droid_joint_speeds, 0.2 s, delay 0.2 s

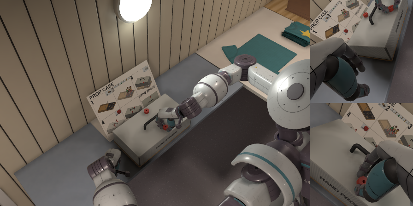R joints 102 21 -86 118 40 -89 83, 618 141 932, -1 3 -100, 98 20 0, 18, tips 22 39 152, 30 77 154, 5 79 154. L joints 86 92 -65 110 109 -51 -35, 591 493 969, 1 0 -100, -71 70 -1, 34, tips 21 -31 154, 30 -85 155, 6 -86 155. Torso joints 436. Base. Camera -2 802 2230, 46 -44 -77, -68 -73 0

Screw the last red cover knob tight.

[0.23, -0.24, -0.20, -0.22, 0.33, -0.43, 0.95, 0.97, 0.000, 0.000, 0.000, 0.000, 0.000, 0.000, 0.000, 0.000, 0.000, 0.01, 0.01, 0.01, -0.01, 0.02, -0.01, -0.01, 0.72, 0.000, 0.000, 0.000, 0.000, 0.000, 0.000, 0.000, 0.000, 0.000, -0.006, 0.000, 0.000, 0.00]
